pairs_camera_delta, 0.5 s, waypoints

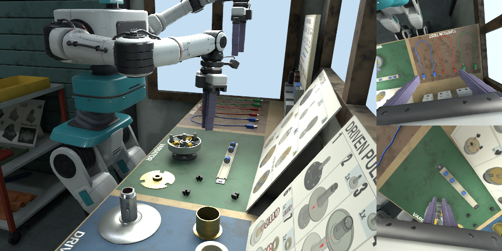R 61 0 947, -5 96 26, 35 26 -90, 17. L 205 -307 1223, 0 94 35, 33 -33 89, 128. Base. Camera 1217, 0 -94 -35

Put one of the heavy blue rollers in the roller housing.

R: position x=+79 y=+19 z=+19 rotation rx=+3.6 ry=+34.0 rz=+8.2 | L: position x=+0 y=+0 z=+0 | base forward=+0 left=+0 turn_left=+0.0
